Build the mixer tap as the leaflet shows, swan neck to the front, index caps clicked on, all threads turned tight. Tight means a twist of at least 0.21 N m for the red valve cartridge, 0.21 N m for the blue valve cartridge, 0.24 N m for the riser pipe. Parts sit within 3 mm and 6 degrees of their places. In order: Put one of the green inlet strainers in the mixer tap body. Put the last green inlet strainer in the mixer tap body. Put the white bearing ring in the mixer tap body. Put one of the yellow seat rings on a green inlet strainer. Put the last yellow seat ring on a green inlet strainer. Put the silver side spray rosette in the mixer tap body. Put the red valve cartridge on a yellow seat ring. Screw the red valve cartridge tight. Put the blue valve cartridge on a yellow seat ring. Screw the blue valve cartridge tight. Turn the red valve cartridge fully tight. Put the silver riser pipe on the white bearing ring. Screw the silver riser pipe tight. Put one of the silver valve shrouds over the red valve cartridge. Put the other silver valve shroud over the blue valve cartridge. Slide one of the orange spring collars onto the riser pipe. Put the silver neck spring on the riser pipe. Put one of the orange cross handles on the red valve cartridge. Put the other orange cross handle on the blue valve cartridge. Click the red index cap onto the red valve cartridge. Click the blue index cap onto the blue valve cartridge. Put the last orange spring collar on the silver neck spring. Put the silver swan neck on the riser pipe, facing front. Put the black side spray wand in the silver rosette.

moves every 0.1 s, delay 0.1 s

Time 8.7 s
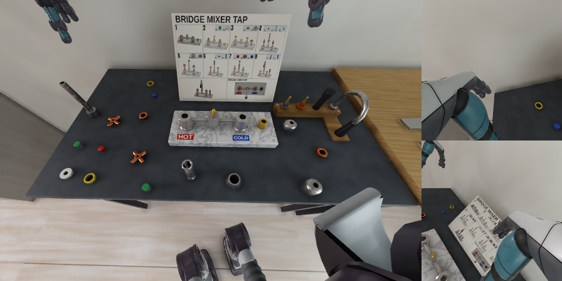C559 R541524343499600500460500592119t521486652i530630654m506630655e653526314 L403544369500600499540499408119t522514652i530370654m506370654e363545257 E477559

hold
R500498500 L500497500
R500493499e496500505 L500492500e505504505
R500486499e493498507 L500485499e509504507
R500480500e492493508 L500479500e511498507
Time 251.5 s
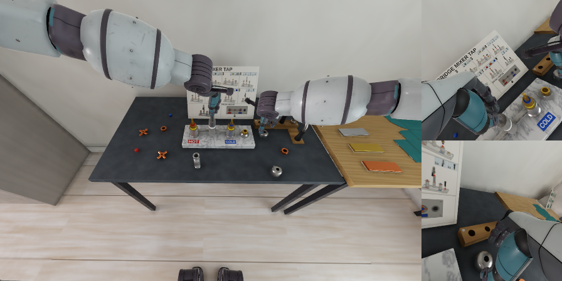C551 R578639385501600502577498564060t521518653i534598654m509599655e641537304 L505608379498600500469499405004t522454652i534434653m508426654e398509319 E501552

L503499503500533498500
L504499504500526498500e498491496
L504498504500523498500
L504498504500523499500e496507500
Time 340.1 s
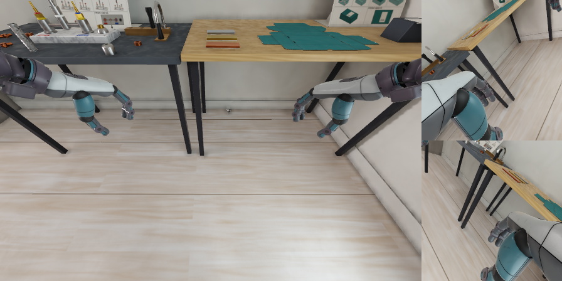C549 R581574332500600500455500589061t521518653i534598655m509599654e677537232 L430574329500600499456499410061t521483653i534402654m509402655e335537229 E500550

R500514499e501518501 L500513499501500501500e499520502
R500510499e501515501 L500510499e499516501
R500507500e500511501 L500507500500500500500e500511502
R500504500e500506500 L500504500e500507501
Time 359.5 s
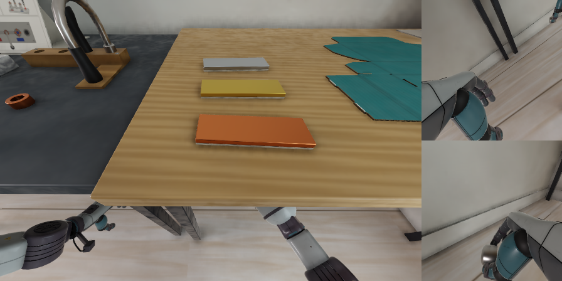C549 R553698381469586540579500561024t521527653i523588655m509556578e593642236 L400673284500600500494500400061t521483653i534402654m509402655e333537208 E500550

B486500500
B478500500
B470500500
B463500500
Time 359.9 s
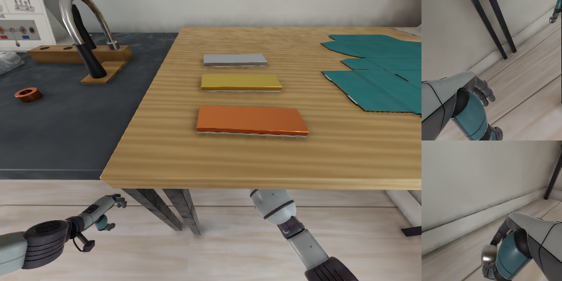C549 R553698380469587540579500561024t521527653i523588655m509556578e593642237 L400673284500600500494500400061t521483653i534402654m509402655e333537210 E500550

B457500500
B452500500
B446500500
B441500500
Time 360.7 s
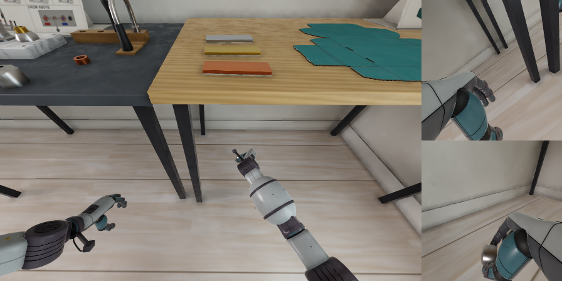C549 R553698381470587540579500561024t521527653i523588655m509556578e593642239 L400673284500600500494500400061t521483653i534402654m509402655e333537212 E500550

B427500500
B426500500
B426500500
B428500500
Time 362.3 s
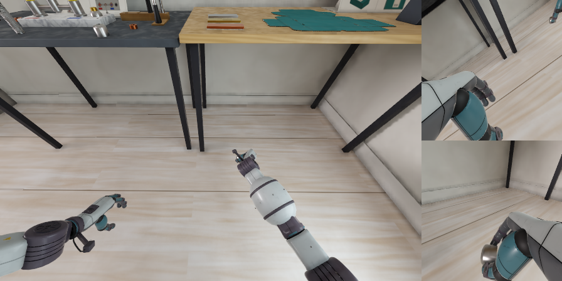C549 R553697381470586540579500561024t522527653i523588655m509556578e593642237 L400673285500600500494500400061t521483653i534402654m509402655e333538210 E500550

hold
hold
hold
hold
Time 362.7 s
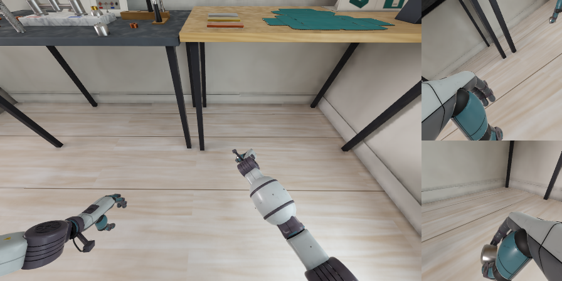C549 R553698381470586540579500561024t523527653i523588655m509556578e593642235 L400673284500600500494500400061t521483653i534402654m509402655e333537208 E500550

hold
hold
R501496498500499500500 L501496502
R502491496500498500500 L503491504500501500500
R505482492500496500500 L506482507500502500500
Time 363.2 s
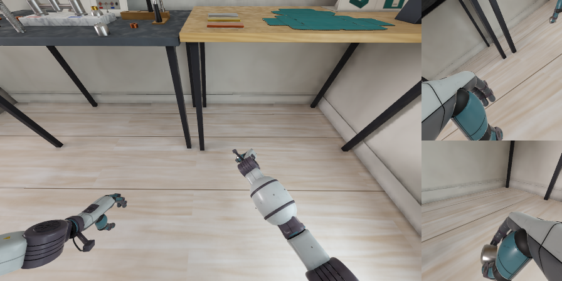C549 R553696380469587540579500561024t523527653i523588655m509556578e594642235 L401672285500600500494500400061t521483653i534402654m509402655e333537208 E500550

R507474489500493500500 L509474510500503500500
R509465485500491500500e537488490 L512464514500504500500
R510459482499489501500e544483490 L514457517500505500500
R511456481499488501500e546480490 L515453518500506500500
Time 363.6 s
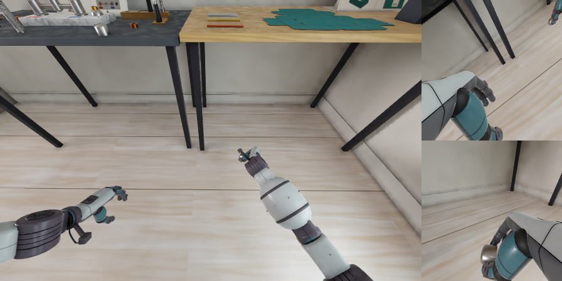C549 R556684375466587537572499569024t523527653i523588655m509556578e604639232 L405660290500600500489500401061t521483653i534402654m509402655e333532208 E500550

R512455480500488500500e546477491 L516452519500506500500
R512455480500488500500e547474492 L516452520500506500500
R511454480499488501500e546471494 L516452519500506500500
R511454481499487501500e545468495 L516452519500506500500
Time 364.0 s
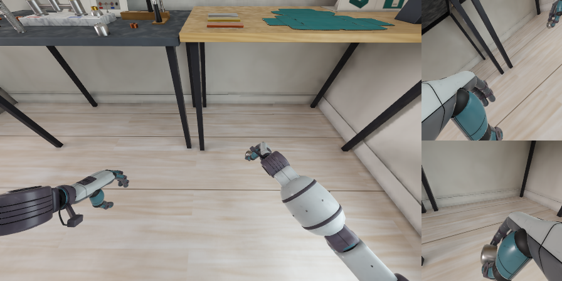C549 R561665366461587531560499580024t523527653i523588655m509556578e623630228 L411639298499600500481500402061t521483653i534402654m509402655e334523208 E500550

R512454481499487501500e544465495 L516452519500506499500
R512454481499488501500e544462496 L516452519500506499500
R511454480499488501500e543459496 L516452520500506500500
R512454481499488501500t500519496e542456496 L516452520500506500500
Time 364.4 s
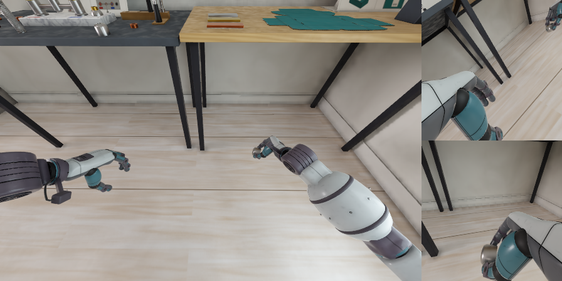C549 R565646358456587523545499589024t523527653i523588655m509556578e641617226 L418619307500600500472500404061t521483653i534402654m509402655e334517208 E500550

R512454481499488501500e540453495 L516453519500506500500
R512454481500487501500e538449495 L516453519500505499500
R511454481500487500500 L516452519500505499500
R512454481499488501500 L515453519500506500500
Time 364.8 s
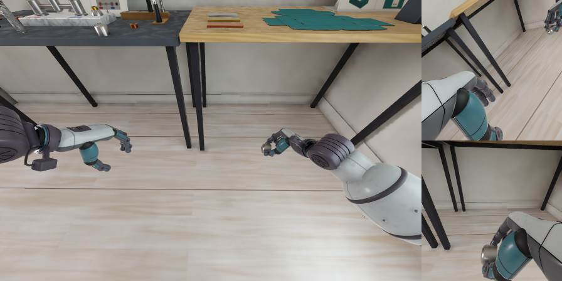C549 R570627349452587515529499596024t522527653i523588655m509556578e657598224 L424599315500600500464500407061t521483653i534402654m509402655e333523210 E500550

R512454480499488501500 L514456519500506500500e507565530
R512454481499488501500 L512462516499504500500e509555534
R511455482499488501500 L510469513500503500500e510542531
R509464485499490501500 L507481508500502501500e507525522
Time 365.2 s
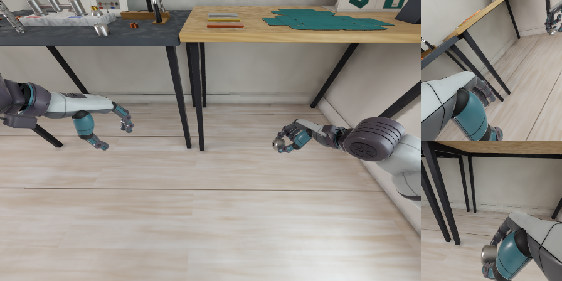C549 R575608340451587506512500599024t522527653i523588655m509556578e670573221 L430581323500600500457500410061t521483653i534402654m509402655e335546221 E500550

R507472489500493501500 L503491504
R506478491500494501500 L502496503
R506478492500494501500e507460494 L501496502500501500500
R505477491499494501500e503482492 L501497501
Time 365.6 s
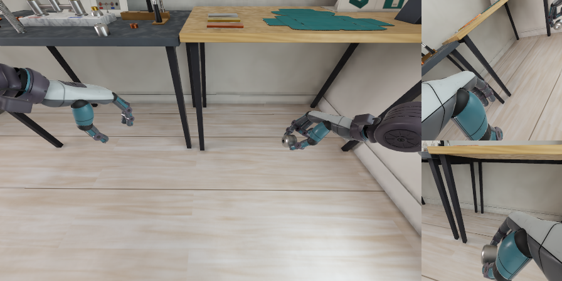C549 R578597335450587501501499600024t522527653i523588655m509556578e677551218 L432577325500600500456500410061t521483653i534402654m509402655e337553228 E500550

R505475490499494500500e500508489
R506474489500493500500e498520487
R507473488500493500500e497520489
R507472488499493500500
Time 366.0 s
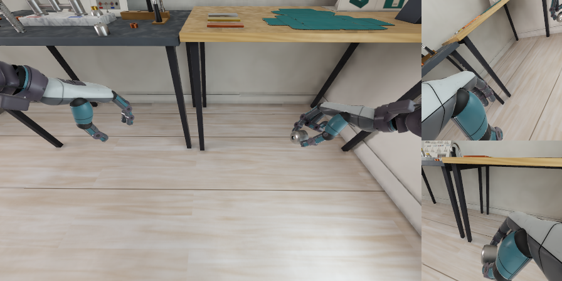C549 R580586331450587497492499600024t522527653i523588655m509556578e677550214 L432576325500600500455500411061t521483653i534402654m509402655e337554228 E500550

R506474489499493500500
R504481493499495500500
R502490496500497501500
R501496498
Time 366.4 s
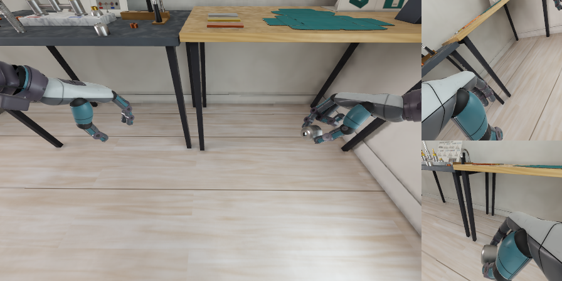C549 R582577327451587493485500599024t522527653i523588655m509556578e676555211 L432576325500600500455500411061t521483653i534402654m509402655e338554228 E500550

hold
hold
hold
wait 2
R500500501
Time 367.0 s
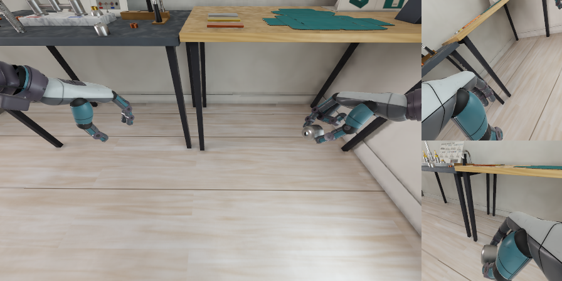C549 R583576326450586492484500599024t522527653i523588655m509556578e676556211 L432576325500600500455500411061t521483653i534402654m509402655e338554228 E500550

hold
R500500501
hold
hold
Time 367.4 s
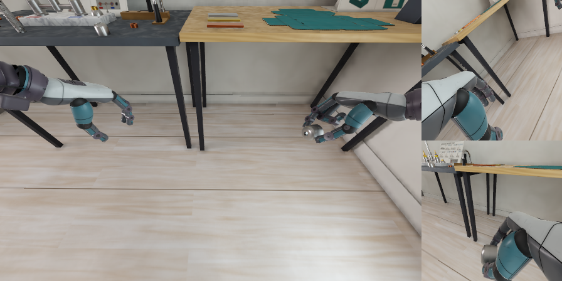C549 R583576326450586492484500599024t522527653i523588655m509556578e676556211 L432576325500600500455500411061t521483653i534402654m509402655e338554228 E500550

hold
R500499500 L500499500
R500496500e500495501 L500496500e501499500
R500492500e500491501 L499493500e502498501
R500489499e501488501 L499489500e502496501
R500486499e501486501 L500486500e502494502
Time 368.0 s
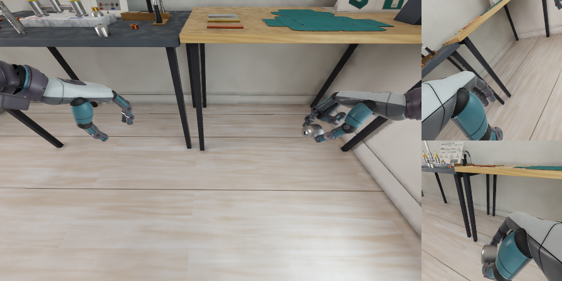C549 R583576327450586492484500599024t522527653i523588655m509556578e676555212 L432576325500600500455500411061t521483653i534402654m509402655e338555229 E500550

R500482500e501482501 L500482500e502491502
R501478500e501479501 L500478499e503490502
R500475499e501475500 L500475499e503489503
R500476499e501473500 L500476500e503487502
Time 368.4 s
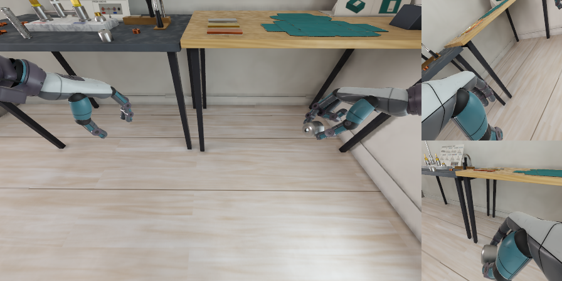C549 R583574328450586492484500599024t522527653i523588655m509556578e677553213 L432573326500600500455500411061t521483653i534402654m509402655e339557231 E500550

R500477500e501471499 L500477500e503485501
R500477500e501469499 L500477500e503483499
R500476500e501466498 L500476500501499500500e503482499
R500477500e502465498 L500477500e502481498
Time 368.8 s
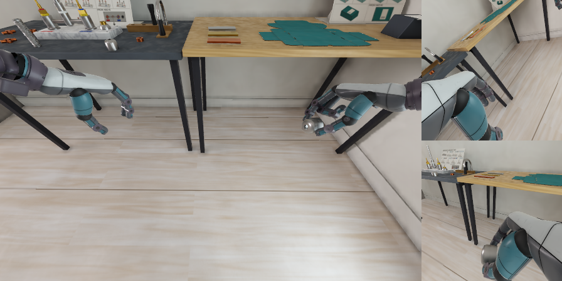C549 R582573331450586492483500599024t522527653i523588655m509556578e677550216 L432573329500600500455500411061t521483653i534402654m509402655e340560235 E500550

R500478500e501465498 L500478500e502482499
R499479500501500500500e501464498 L500480500e503483498
R499479500e501458498 L500479500e503481498
R499478499e501455498 L500477500e503480498
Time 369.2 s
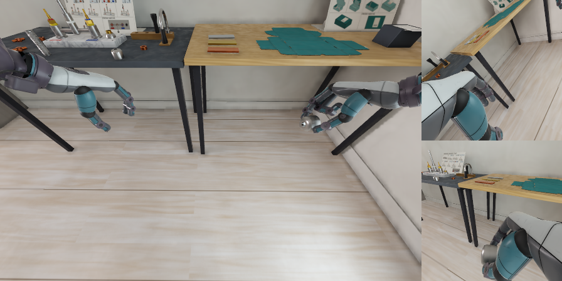C549 R582574334450586492483499599024t522527653i523588655m509556578e678545218 L432573333500600501456501410061t521483653i534402654m509402655e341562238 E500550

R501477499e501455498 L500477500e503479498
R502476499500500500500e501445497 L500477500e503479498
R501478499e498409498 L500478500e502479497
R500477499e494398501 L500478500e502479498
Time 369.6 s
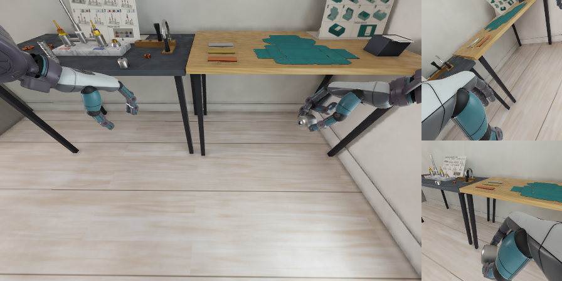C549 R582575337450587492483499599024t522527653i523588655m509556578e678534220 L431575336500600501456501410061t521483653i534402654m509402655e342564241 E500550

R502476501e492418502 L499479500e502480498
R501480502e494444503 L500479500e502481497
R501479502e496460502 L501478500e502480497
R500479501e498470501 L500478500e502480498
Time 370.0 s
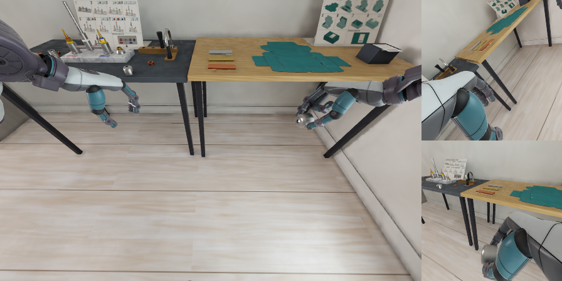C549 R583577342451587492483499599024t522527653i523588655m509556578e676511225 L432577340500600501456501410061t521483653i534402654m509402655e344567244 E500550

R500479500e499476500 L500480500e502481498
R500480500e499477500 L500481500e502481498
R500480500e499477500 L500480500e502481498
R500480500e499477500 L500480500e502481498
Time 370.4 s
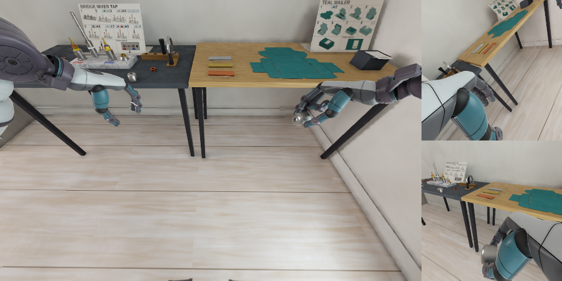C549 R582578345450586492483499599024t522527653i523588655m509556578e675509229 L431578343500600501456501410061t521483653i534402654m509402655e344569246 E500550

R500479500e499477500 L500479500e502480499
R500479500t502519496e499477500 L500479501e502481499
R500479500e499476500 L500479501e502481499
R500478501e499476500 L500479500e502480499
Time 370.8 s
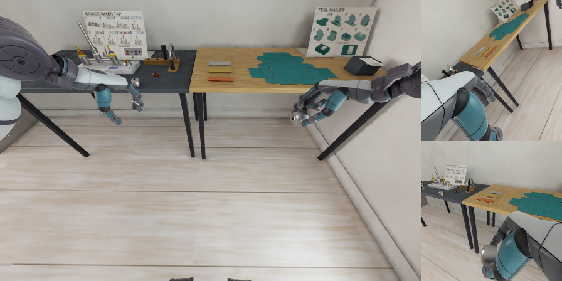C549 R582579348450586492483499599024t522527653i523588655m509556578e674509232 L431579346500600501456501410061t521483653i534402654m509402655e345571249 E500550

R500478501e499477500 L500478500e502480499
R500477500e499477500 L500477500e502480500
R500477500e499477499 L500477500e502480500
R500478500e499478500 L500477500e502480500
